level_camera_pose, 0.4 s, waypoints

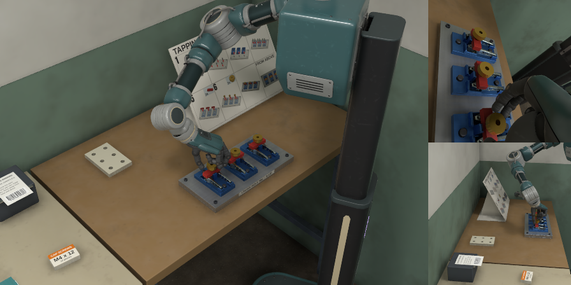R -14 1075 1250, 4 100 0, 99 -4 17, 35, tips 15 22 124, 24 72 125, 6 72 125, -10 40 66, -21 39 60. Base. Camera 1159, 0 62 78, 100 0 0
R496769562504600500599496517035t500500500i500500500m500500500r500500500l500500500 B500500500

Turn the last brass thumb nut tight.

R497769562503600504551495586026t500505500i500496500m500495500
